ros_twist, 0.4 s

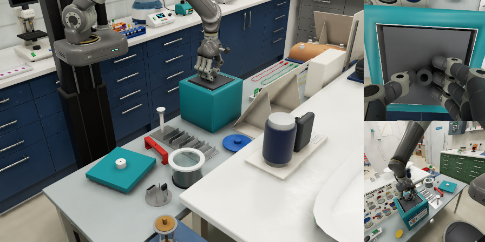R 430 432 237, 0 0 -100, 9 -100 0, 26, tips 0 -26 176, 30 22 178, 0 23 178, -30 22 178. Camera 1503 -564 868, -68 52 -52, 62 78 -4

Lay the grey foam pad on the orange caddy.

twist: {linear: {x: 0.001, y: -0.001, z: -0.052}, angular: {x: 0.00, y: 0.00, z: 0.00}}
gripper: {position: 0.011}
thumb: {thumb_x: 0.000, thumb_y: 0.000, thumb_z: 0.000}
index: {index_x: 0.000, index_y: 0.000, index_z: 0.000}
middle: {middle_x: 0.000, middle_y: 0.000, middle_z: 0.000}
ring: {ring_x: 0.000, ring_y: 0.000, ring_z: 0.000}
